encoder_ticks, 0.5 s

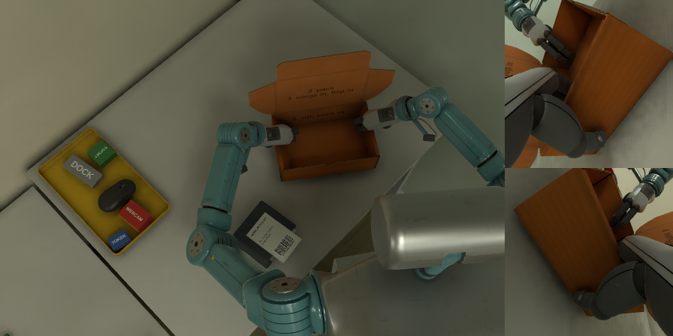R joints 53 25 -41 79 73 -63 -71, 592 -103 789, 35 10 -93, -2 100 10, 4, tips 17 39 122, 21 58 124, 4 58 124. L joints 51 27 -35 78 76 -66 -80, 597 142 789, 38 -11 -92, 5 99 -10, 24, tips 15 -30 123, 21 -69 125, 4 -68 124. Torso joints 236. Base. Camera -79 329 2180, 40 -7 -92, -18 -98 -1
2650,2334,1583,2951,2881,1327,1240,4,17,39,122,21,58,124,4,58,124,2623,2360,1646,2939,2913,1299,1143,24,15,-30,123,21,-69,125,4,-68,124,236,0,0,2048

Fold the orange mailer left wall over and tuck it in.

2650,2333,1582,2951,2882,1327,1241,0,19,63,112,20,42,117,4,49,121,2606,2358,1688,2892,3008,1291,1032,5,17,-50,117,20,-53,120,4,-60,122,236,0,0,2048
